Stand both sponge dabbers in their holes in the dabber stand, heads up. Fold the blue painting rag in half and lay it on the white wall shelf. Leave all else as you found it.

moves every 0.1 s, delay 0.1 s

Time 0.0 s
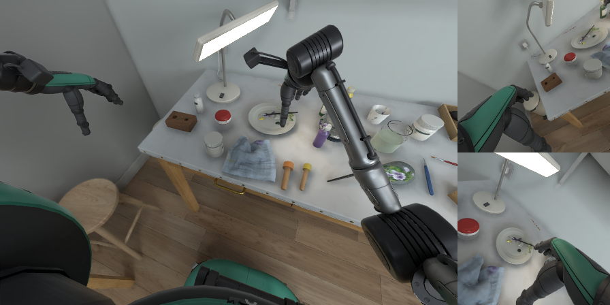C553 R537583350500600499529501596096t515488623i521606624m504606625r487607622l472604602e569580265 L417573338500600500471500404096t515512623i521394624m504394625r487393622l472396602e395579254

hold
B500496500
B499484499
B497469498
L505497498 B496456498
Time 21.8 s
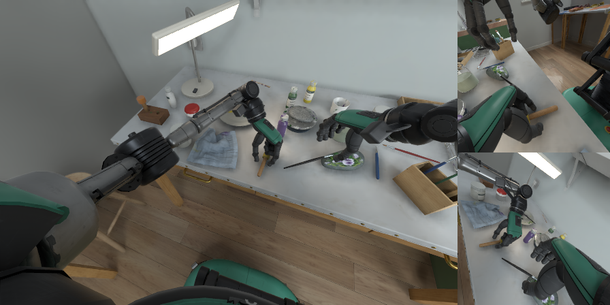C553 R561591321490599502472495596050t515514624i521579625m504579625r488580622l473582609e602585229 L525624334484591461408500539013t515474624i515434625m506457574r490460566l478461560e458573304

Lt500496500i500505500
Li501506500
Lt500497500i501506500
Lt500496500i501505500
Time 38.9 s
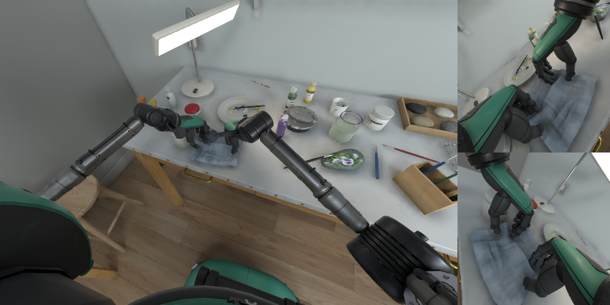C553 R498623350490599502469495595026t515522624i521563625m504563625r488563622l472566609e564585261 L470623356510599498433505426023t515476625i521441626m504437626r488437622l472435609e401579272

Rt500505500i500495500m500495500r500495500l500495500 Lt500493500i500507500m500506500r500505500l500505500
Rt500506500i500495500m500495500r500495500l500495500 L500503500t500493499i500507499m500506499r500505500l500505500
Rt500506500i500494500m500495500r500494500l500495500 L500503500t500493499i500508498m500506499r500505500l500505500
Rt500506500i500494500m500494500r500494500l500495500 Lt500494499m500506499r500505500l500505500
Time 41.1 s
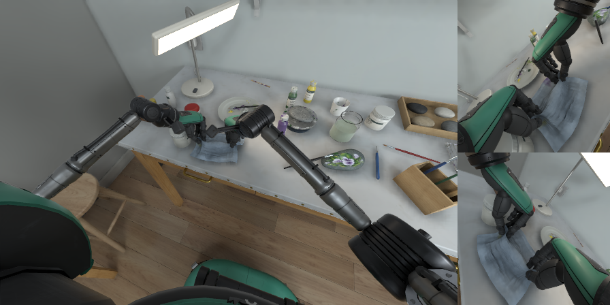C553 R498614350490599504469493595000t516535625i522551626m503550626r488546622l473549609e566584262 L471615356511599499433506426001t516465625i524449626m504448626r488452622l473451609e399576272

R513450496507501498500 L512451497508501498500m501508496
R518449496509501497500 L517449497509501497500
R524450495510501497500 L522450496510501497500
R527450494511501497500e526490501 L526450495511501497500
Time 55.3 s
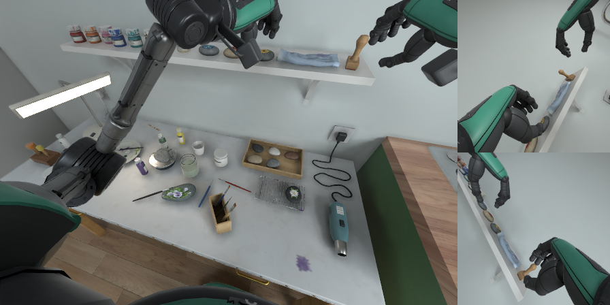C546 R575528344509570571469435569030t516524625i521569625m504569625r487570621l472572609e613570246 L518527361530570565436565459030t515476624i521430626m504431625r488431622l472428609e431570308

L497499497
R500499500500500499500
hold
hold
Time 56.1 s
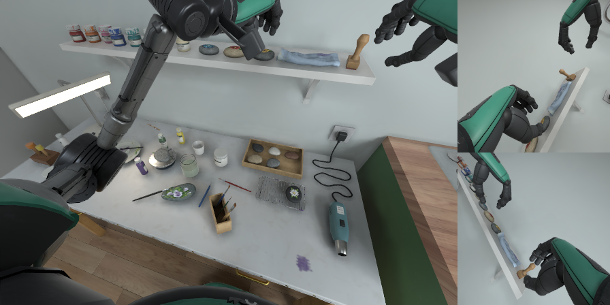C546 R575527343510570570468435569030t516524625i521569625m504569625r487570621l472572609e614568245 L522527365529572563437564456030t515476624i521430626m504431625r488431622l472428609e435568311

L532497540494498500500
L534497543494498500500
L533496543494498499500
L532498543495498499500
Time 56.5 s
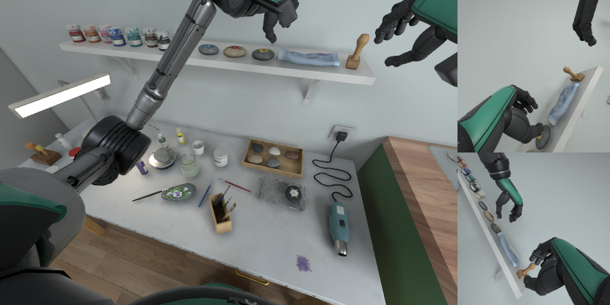C546 R575527343510570570468435569030t516524625i521569625m504569625r487570621l472572609e614568245 L534526382527578557438559448030t515476624i521430626m504431625r488430622l472428609e450560316

L528500542496498499500
L525505541496498500500
L519510535e516479503
L513514528499499500500e506484502
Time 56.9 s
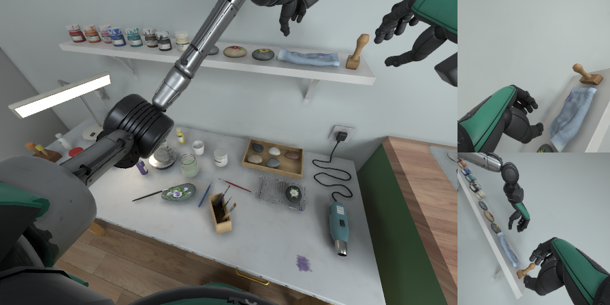C546 R575527343510570570468435569030t516524625i521569625m504569625r487570621l472572609e614568245 L544528397526581552439556443030t515476624i521430626m504431625r488430622l472428609e460553318

L505516517
L501518505500500499500
L498517495
L496513490e494518496
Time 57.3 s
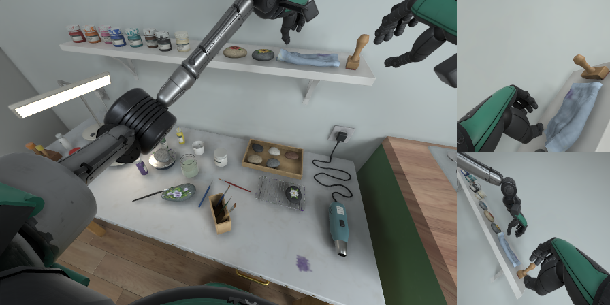C546 R575527343510570570468435569030t516524625i521569625m504569625r487570621l472572609e614569245 L546535402526582552440556443030t515476624i521430626m504431625r488430622l472428609e462550318

L495510487
L496509485
L496509486
L496509487
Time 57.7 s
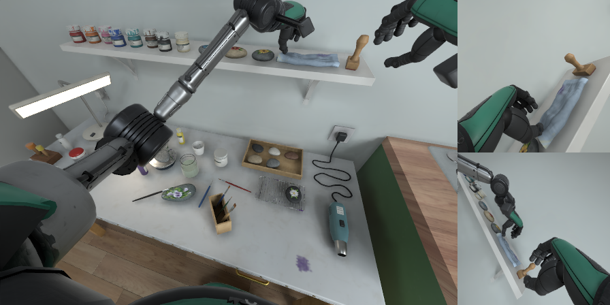C546 R575527343510570570468435569030t516524625i521569625m504569625r487570621l472572609e614569245 L544540396526581552440556443030t515476624i521430626m504431625r488430622l472428609e458558317

L496507488
L496506490
L497504493
L499502495
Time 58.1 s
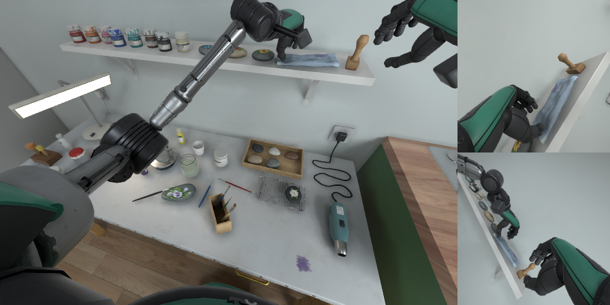C546 R575527343510570570468435569030t516524625i521569625m504569625r487570621l472572609e614569245 L543543392526581552440556443030t515476624i521430626m504431625r488430622l472428609e455562315

L500500497
hold
hold
L500496500
L500491499
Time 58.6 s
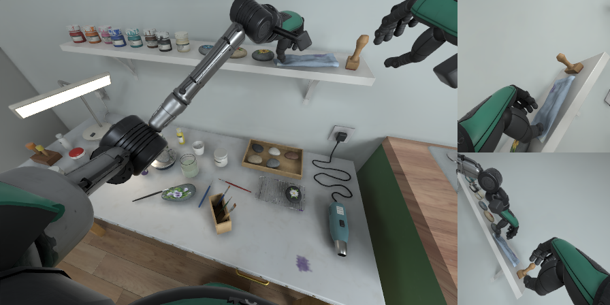C546 R575527343510570570468435569030t516524625i521569625m504569625r487570621l472572609e614569245 L543543391526581552440556443030t515476624i521430626m504431625r488430622l472428609e455562315

L498484497
L495479494
L489476486
L483477478
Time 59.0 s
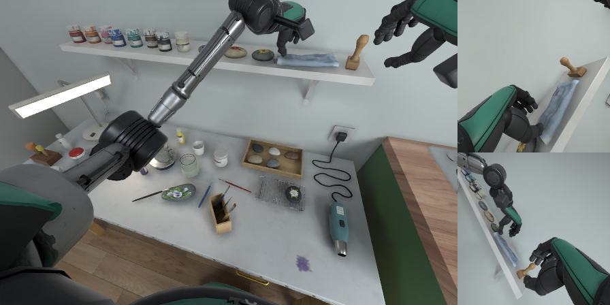C546 R575527343510570570468435569030t516524625i521569625m504569625r487570621l472572609e614569245 L541536390526581552440556443030t515476624i521430626m504431625r488430622l472428609e454559316

L478478470
L475479467
L475480466
L476481468
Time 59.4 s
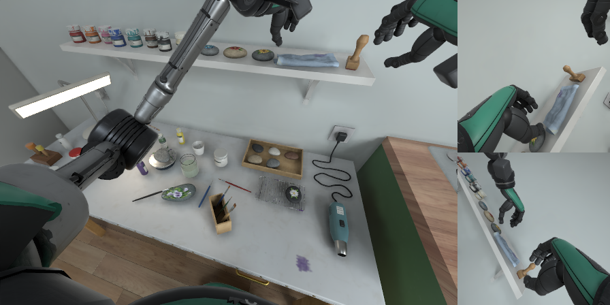C546 R575527343510570570468435569030t516524625i521569625m504569625r487570621l472572609e614569245 L533527378526581553440556443030t515476624i521430626m504431625r488430622l472428609e448559316

L482486475
L488491483
L494496492
hold
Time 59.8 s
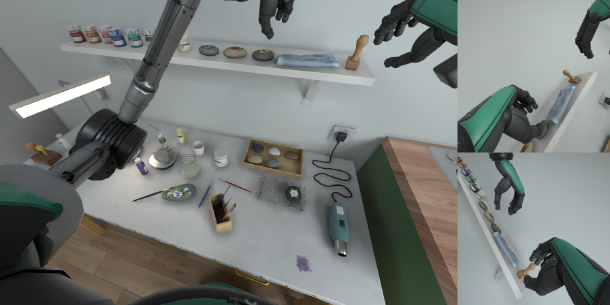C546 R575527343510570570468435569030t516524625i521569625m504569625r487570621l472572609e614569245 L526521368526581552440556443030t515476624i521430626m504431625r488430622l472428609e444559316

hold
hold
hold
hold
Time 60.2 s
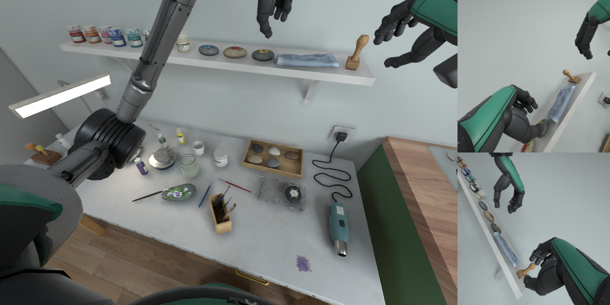C546 R575527343510570570468435569030t516524625i521569625m504569625r487570621l472572609e614569245 L526521368526581552439556443030t515476624i521430626m504431625r488430622l472428609e444559316

hold
hold
hold
hold
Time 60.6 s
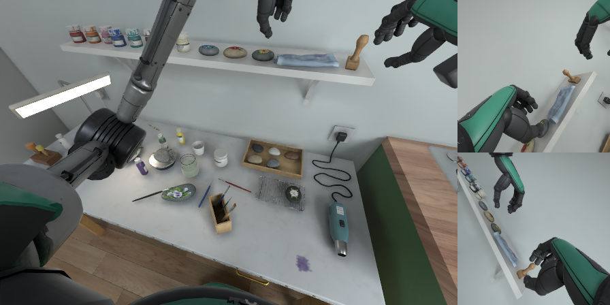C546 R575527343510570570468435569030t516524625i521569625m504569625r487570621l472572609e614569245 L526521368526581552439556443030t515476624i521430626m504431625r488430622l472428609e444559316

hold
hold
hold
hold
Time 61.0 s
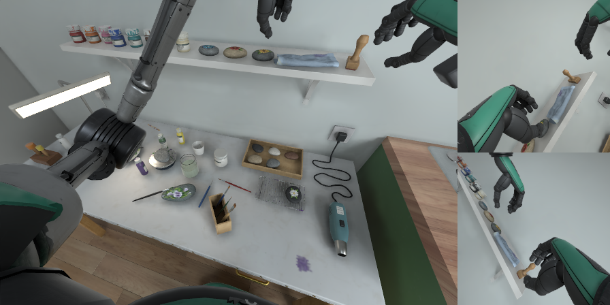C546 R575527343510570570468435569030t516524625i521569625m504569625r487570621l472572609e614569245 L526521368526581552439556443030t515476624i521430626m504431625r488430622l472428609e444559316

done
